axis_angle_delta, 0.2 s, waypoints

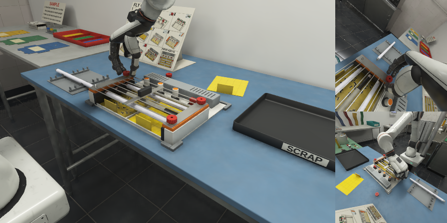R 591 159 83, -1 -1 -100, -13 99 -1, 31, tips 21 40 176, 34 93 178, 9 92 177, -14 59 82, -31 58 74. Base. Camera 69 -472 380, 67 55 -50, 64 -77 1

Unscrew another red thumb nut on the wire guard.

position: -0.1 0.1 0.4; rotation: 0.01 -0.03 -1.00 22.4; gripper: 3.6; thumb: 0.0 -0.3 0.0; index: 0.0 0.2 0.0; middle: 0.0 0.2 0.0; ring: 0.0 -0.1 0.6; little: 0.1 -0.1 0.7
base: 0.0 0.0 0.0
